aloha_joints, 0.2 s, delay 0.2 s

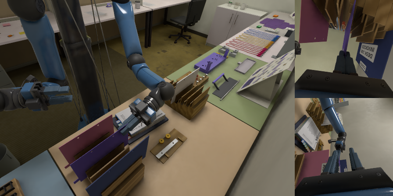R joints 52 -3 127 101 -106 35, 385 -266 270, 54 84 0, 0 0 100, 32. L joints -20 34 72 70 -75 -66, 596 -185 196, 1 -97 -26, 100 2 -6, 5. Torso joints 675. Base. Camera 869 -364 656, -50 53 -68, 70 72 5
[-0.344, 0.585, 1.249, 1.218, -1.314, -1.155, 0.05, 0.913, -0.058, 2.217, 1.765, -1.851, 0.613, 0.34, 0.675, 0.000, 0.000, 0.000]

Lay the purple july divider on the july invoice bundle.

[-0.328, 0.618, 1.351, 1.195, -1.376, -1.032, 0.00, 0.913, -0.058, 2.217, 1.765, -1.851, 0.613, 0.34, 0.675, 0.000, 0.000, 0.000]
